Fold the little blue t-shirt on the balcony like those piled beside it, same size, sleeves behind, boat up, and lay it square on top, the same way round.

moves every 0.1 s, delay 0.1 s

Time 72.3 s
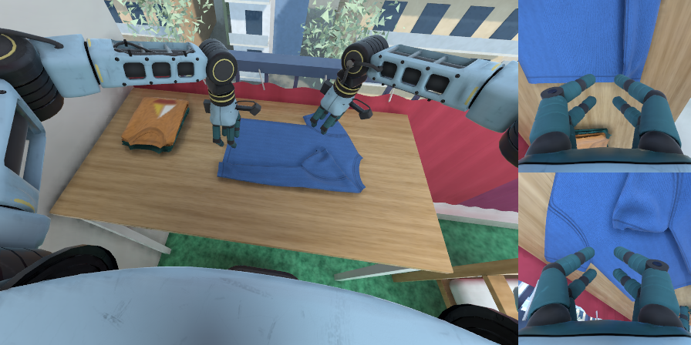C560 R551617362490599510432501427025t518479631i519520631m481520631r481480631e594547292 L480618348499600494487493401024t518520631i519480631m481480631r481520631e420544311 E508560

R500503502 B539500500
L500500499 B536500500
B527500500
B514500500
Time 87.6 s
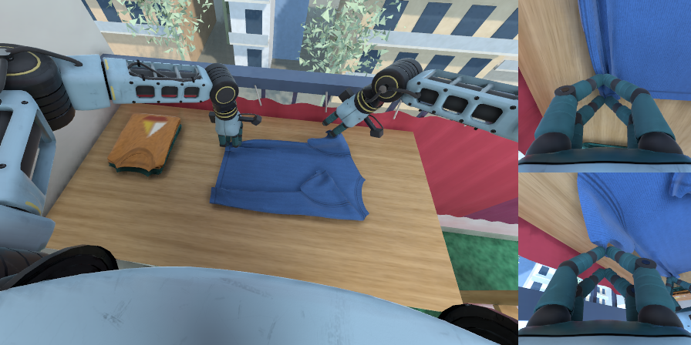C560 R556617357474592529427500432000t519494632i519509632m481505632r481495632e610548278 L481630353501600509487509401000t519503631i519494631m481493633r481508632e420549309 E508560

R496491485497485498500 L499498495502500500500
R496490484498484498500 L499499494502500499500
R496490484498484498500 L499499494503500499500
R497490483498484497500 L499499493503500499500
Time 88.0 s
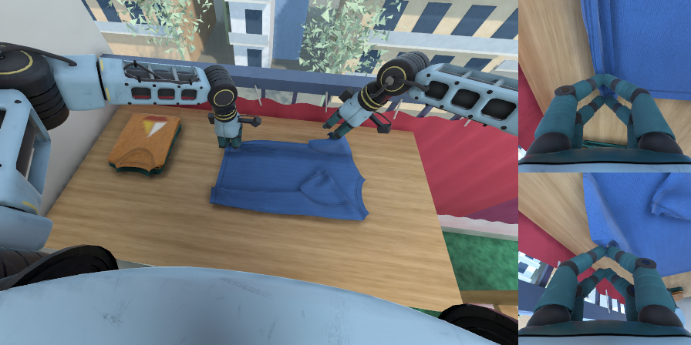C560 R554613352471593521440500420000t519494632i519509632m481505632r481495632e611547277 L481629352502599511487511401000t519503631i519494631m481493633r481508632e418548309 E508560

R496490483498483497500e500491499 L499499493503500500500
R496491482499483497500t500518491i500476487m500477486r500522487 L499499493503500500500
R496492482499482497500 L499499493503500500500
R496493482498482497500t500516492i500478489m500479488r500520489 L499500493503500499500e496495498
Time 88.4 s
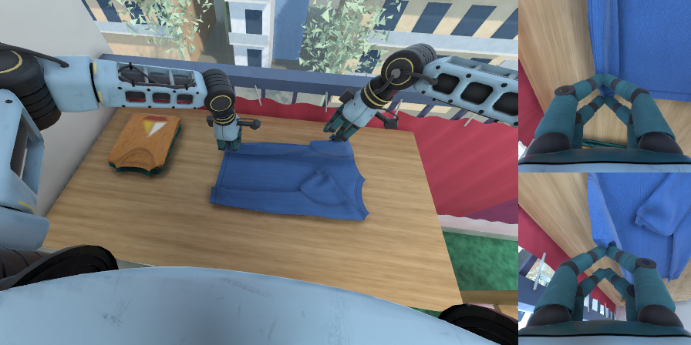C560 R553609346471595514458500409000t519494632i519510632m481505632r481495632e612544276 L481628350502599515487515402000t519503631i519494631m481493633r481508632e416547308 E508560

R497494482498482497500t500517491i500476487m500478486r500522487 L499500493503500499500
R497497481498482498500t500516492i500478489m500479488r500520489 L499500493503500500500
R497500481499482498500 L499501494503500500500
R497503481499482498500 L499502494503500500500
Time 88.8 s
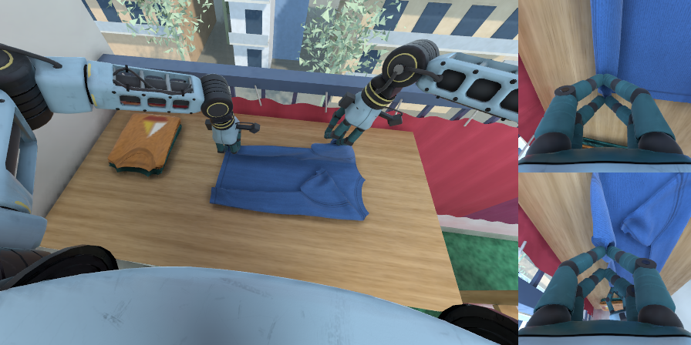C560 R552607340472596506479500402000t519495632i519510632m481505632r481495632e612543275 L480628348503598519487519403000t519503631i519494631m481493633r481508632e414546307 E508560

R497506480500482498500 L499502494503500499500
R497510480500482499500 L499502493503500499500
R497512480500482499500 L499503493503500499500
R497514480500482499500 L499504494503500500500
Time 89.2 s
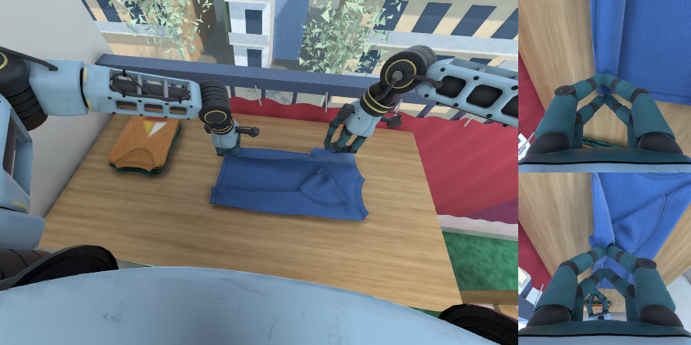C560 R551609333474596500501500400000t519495632i519510632m481505632r481495632e614544274 L480629346504597522487523403000t519503631i519494631m481493633r481508632e413546306 E508560

R498516480500482499500 L499504494503500500500
R498516480500483499500 L499504494503500500500
R498516481499483499500 L499504495503500500500
R498515481499483499500 L499504495503500500500
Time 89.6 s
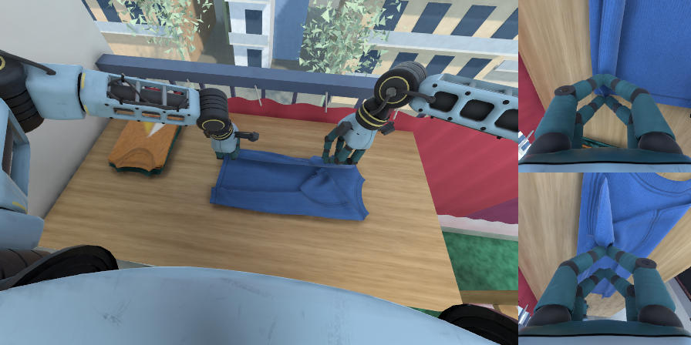C560 R551614326475597494523500403000t519495632i519510632m481505632r481495632e614546273 L480630344504596526487526404000t519503631i519494631m481493633r481508632e412547306 E508560

R498514482500483499500 L499504495503500499500
R498513483500484500500 L499504495503500499500
R498512483500486500500 L499503495
R499512484500487500500 L499503496502500500500
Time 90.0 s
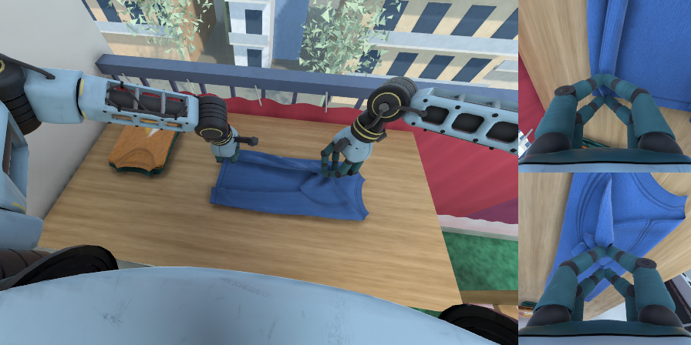C560 R550619320478597489542499409000t519495632i519510632m481505632r481495632e615548273 L480631343504595529487530405000t519503631i519494631m481493633r481508632e411547305 E508560

R499511484500487500500 L500503496502500500500
R499511485500487500500 L500503496503500500500
R499511486500488500500 L500503496
R499510486500488500500 L499503496502500500500
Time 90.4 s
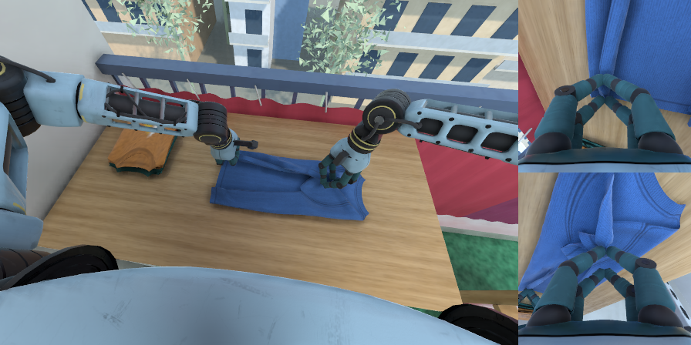C560 R550623315480597486556499417000t519495632i519510632m481505632r481495632e615550272 L480632342505595532487532406000t519503631i519494631m481493633r481508632e410548305 E508560

R499509487500489500500 L499503496502500499500
R499509487500489500500 L499503496
R499509488500489500500 L499503496502500500500
R499509488500490500500 L499503497502500500500
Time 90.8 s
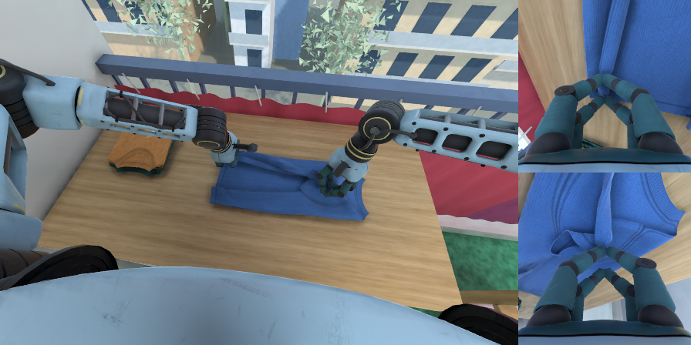C560 R550626310482597483568500426000t519495632i519510632m481505632r481495632e615551272 L480632341505594534488535407000t519503631i519494631m481493633r481508632e410549305 E508560

R499508489500491500500 L500503497
R499507490500491500500 L500503497
R500507491500492500500e500497501 L500503497501500500500
R500507492500492500500 L500502497502500500500e502498501
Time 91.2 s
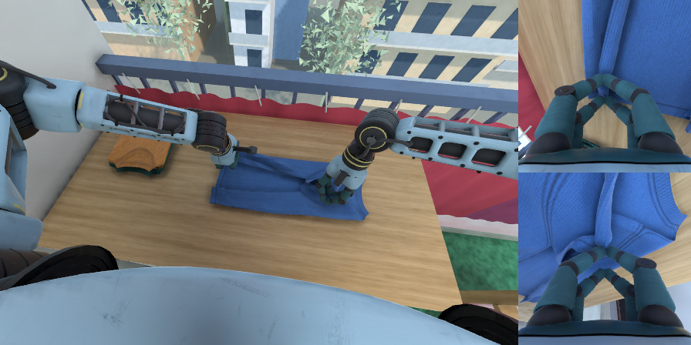C560 R549629306484597481576500435000t519495632i519510632m481505632r481495632e615552272 L479633340505593536488536408000t519503631i519494631m481493633r481508632e410549305 E508560

R500506493500494500500 L499502498
R499503495500496500500
R500502496500498500500
R500501498 L500501499
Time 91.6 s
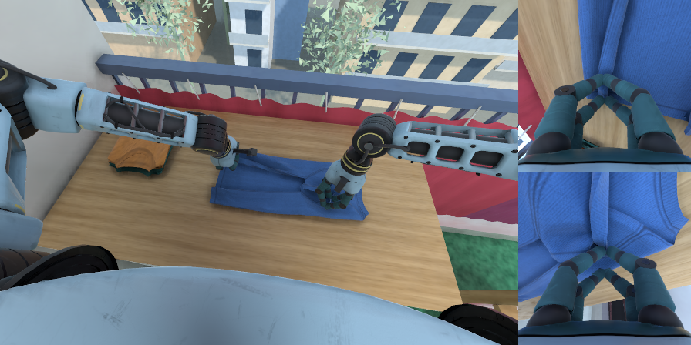C560 R549631304486597480581500441000t519495632i519510632m481505632r481495632e615551273 L479634340505593537488538408000t519503630i519494631m481493633r481508632e410549305 E508560

R500501499
hold
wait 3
R500501498 L499501498
R500501497500499500500 L499501496501500500500
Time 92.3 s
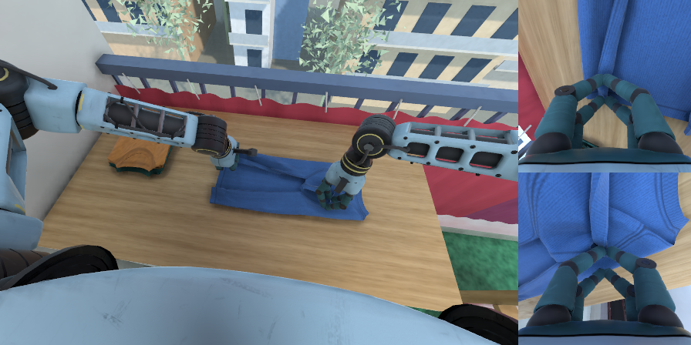C560 R549631304486597480581500442000t519495632i519510632m481505632r481495632e615551273 L479634340505593537488538408000t519503630i519494631m481493633r481508632e410549305 E508560

R500501496 L499501494
R500501495500499500500 L499501493
R500502494500499500500 L499501492501500500500
R500502494500498500500 L498501492502499499500
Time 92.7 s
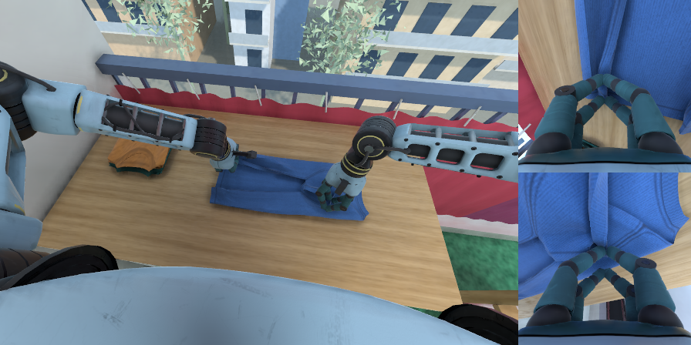C560 R549631303486597480582500443000t519495632i519510632m481505632r481495632e615551272 L479634338505592538488538409000t519503630i519494631m481493633r481508632e409549305 E508560

R500502494 L498501492
R500501495 L498501492
R499501495501499500500 L499501493501500500500
R500501496 L500501494
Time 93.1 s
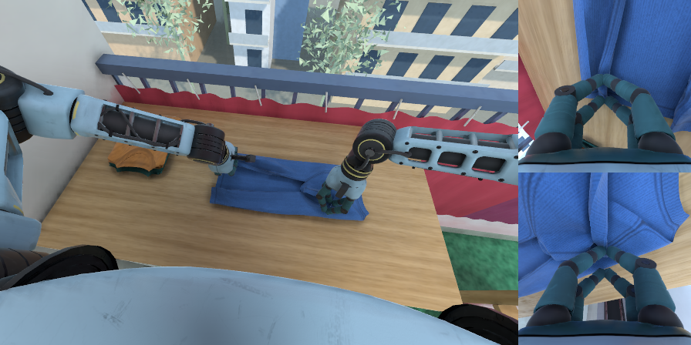C560 R550631301486597479583500444000t519495632i519510632m481505632r481495632e616551272 L479634335506592540489540409000t519503631i519494631m481493633r481508632e408550304 E508560

R500501497 L500501495
hold
hold
hold
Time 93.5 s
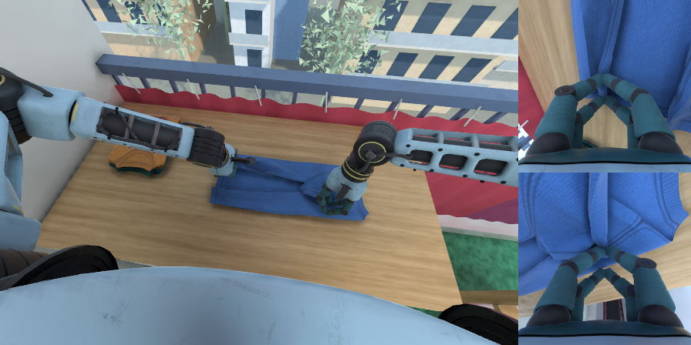C560 R550631300487597480583500444000t520495632i519510632m481505632r481495632e616551271 L479634334506591540489540409000t519503630i519494631m481493633r481508632e408550304 E508560

Li500536472m500538470
Rt499509495i500484492m500487492r500513492 Lt499484489i500528481m500530479r500472481
Rt499496498i500499497m500503497r500497497 L500500499t499502497i500506494m500508492r500493494
R500500499t499485499i500510499m500515499r500486499 L500499499499500501500t500517500i500488499m500489498r500511499
R500499499t499484500i500513500m500516500r500484500 L500498499498501501500t500517501i500484501m500485499r500515500
R500498498t500487500i500512500 L500497499i500485502m500483500r500517501
R500497498t500495500 L500496498498500500500m500491500r500509501
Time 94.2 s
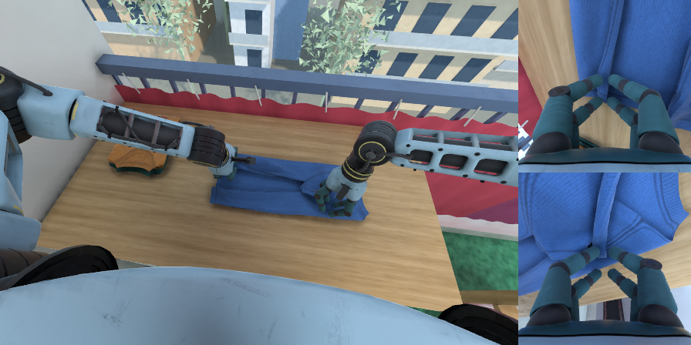C560 R550631300487597480583500444017t518483631i519516631m481515631r481485631e616551271 L479634334505592539488539409013t519516630i519487630m481486630r481514630e408550304 E508560

R500496499i500502500 L499495498m500497500r500502500
R501496499 L499494497498500500500
R501495499 L499494498498500501500r500499500
R502493499500504499500 L498492498495499501500
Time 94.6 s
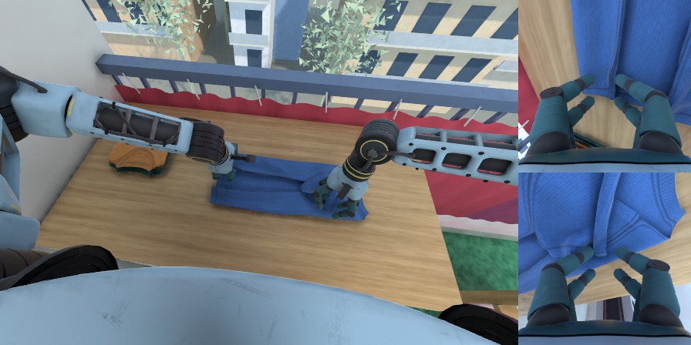C560 R550630300486597480583500444028t518478631i519522631m481522631r481478631e617551271 L478632334505593537488538408027t519521631i519478631m481477631r481523631e407549303 E508560

R503491499501509498500 L498490498492498501500m500501500
R504488499502512497500 L497486497490497501500
R505486498503512497500 L495484496490497501500e499488498
R506483499503512497500 L494482495491497501500e498486497
